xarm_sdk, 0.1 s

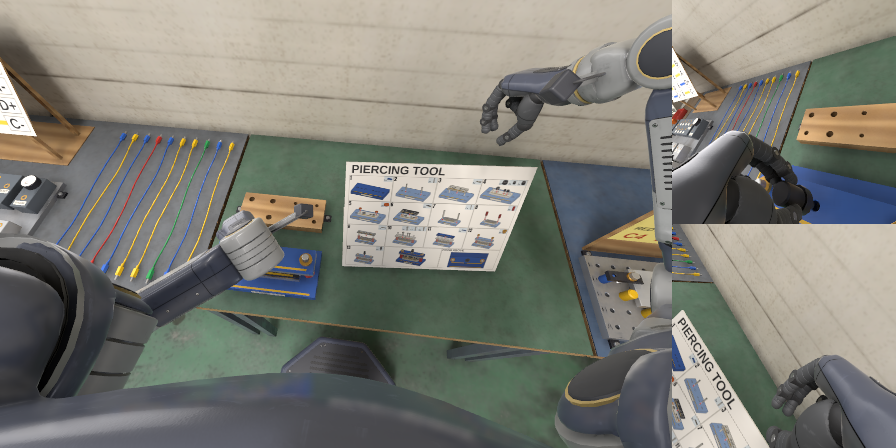R 513 -219 394, 0 0 -100, 87 50 0, 17, tips 15 31 125, 23 63 125, 6 63 125, -10 40 66, -21 39 60. L 328 216 188, 0 0 -100, -71 -71 0, 17, tips 15 -29 124, 24 -61 126, 6 -62 125, -11 -43 56, -22 -42 51. Base. Head 8 62. Camera 97 9 764, 46 7 -88, 14 -99 0
right.set_servo_cartesian([513.0, -218.8, 394.4, -179.9, -0.3, 119.9])
right.set_gripper_position(151)
right.move_thumb(15.1, 31.0, 124.6)
right.move_index(23.5, 62.9, 125.5)
right.move_middle(6.4, 63.1, 124.9)
right.move_ring(-9.8, 40.4, 65.9)
right.move_little(-21.2, 38.9, 59.6)
left.set_servo_cartesian([327.8, 215.7, 187.7, -180.0, 0.0, -44.9])
left.set_gripper_position(151)
left.move_thumb(14.8, -29.3, 124.5)
left.move_index(24.3, -61.0, 125.7)
left.move_middle(6.0, -61.8, 125.2)
left.move_ring(-10.5, -43.1, 56.2)
left.move_little(-22.0, -41.9, 50.8)
base.move(0.0, 0.0, 0.0)
head.move(8.0, 61.9)

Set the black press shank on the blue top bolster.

right.set_servo_cartesian([513.3, -219.0, 394.3, -179.9, -0.2, 119.9])
right.set_gripper_position(152)
right.move_thumb(15.2, 31.1, 124.8)
right.move_index(23.6, 62.3, 125.6)
right.move_middle(6.4, 63.3, 125.0)
right.move_ring(-10.2, 40.4, 65.8)
right.move_little(-21.0, 38.8, 60.0)
left.set_servo_cartesian([328.0, 215.3, 186.1, -180.1, 0.2, -44.9])
left.set_gripper_position(19)
left.move_thumb(16.6, -44.5, 120.1)
left.move_index(22.7, -52.6, 122.9)
left.move_middle(5.4, -55.0, 122.4)
left.move_ring(-10.3, -43.0, 56.0)
left.move_little(-21.6, -41.9, 50.7)
